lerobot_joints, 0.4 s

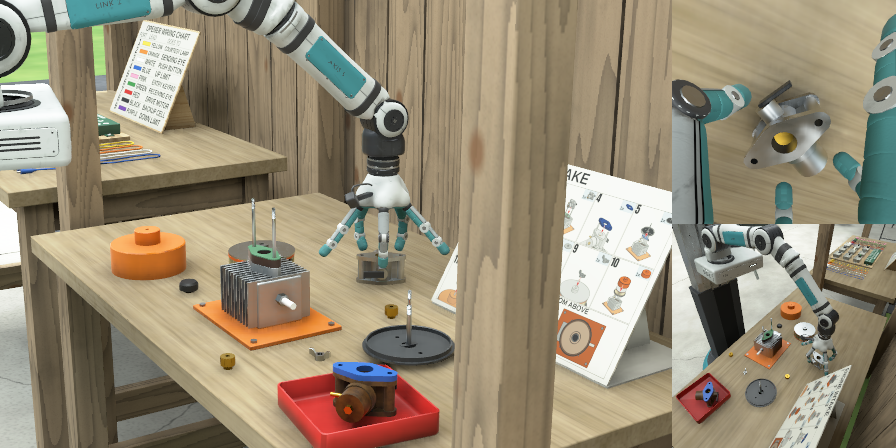R joints -6 73 60 0 48 -64, 731 76 800, 0 0 -100, 33 94 0, 98, tips 0 -57 146, 107 -35 134, 34 47 147, -34 46 147, -113 -37 129. Torso joints 762. Base. Camera 31 -1671 1395, 32 91 -28, 94 -33 0
{"j1.pos": -6.4, "j2.pos": 72.7, "j3.pos": 59.5, "j4.pos": 0.0, "j5.pos": 47.9, "j6.pos": -64.0, "grip.pos": 62, "thumb_x.pos": 0.0, "thumb_y.pos": -56.8, "thumb_z.pos": 146.4, "index_x.pos": 107.0, "index_y.pos": -34.8, "index_z.pos": 134.5, "middle_x.pos": 33.5, "middle_y.pos": 46.5, "middle_z.pos": 146.7, "ring_x.pos": -33.8, "ring_y.pos": 46.3, "ring_z.pos": 146.8, "little_x.pos": -112.6, "little_y.pos": -36.9, "little_z.pos": 129.3, "t1.pos": 761.5, "forward.pos": 0.0, "left.pos": 0.0, "turn_left.pos": 0.0}

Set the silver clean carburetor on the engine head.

{"j1.pos": -6.5, "j2.pos": 76.3, "j3.pos": 57.0, "j4.pos": -0.1, "j5.pos": 46.7, "j6.pos": -63.9, "grip.pos": 62, "thumb_x.pos": 0.0, "thumb_y.pos": -56.5, "thumb_z.pos": 146.4, "index_x.pos": 109.9, "index_y.pos": -35.8, "index_z.pos": 131.7, "middle_x.pos": 34.0, "middle_y.pos": 46.1, "middle_z.pos": 146.8, "ring_x.pos": -34.7, "ring_y.pos": 47.2, "ring_z.pos": 146.9, "little_x.pos": -112.8, "little_y.pos": -36.9, "little_z.pos": 129.6, "t1.pos": 761.6, "forward.pos": -0.1, "left.pos": -0.1, "turn_left.pos": 0.0}
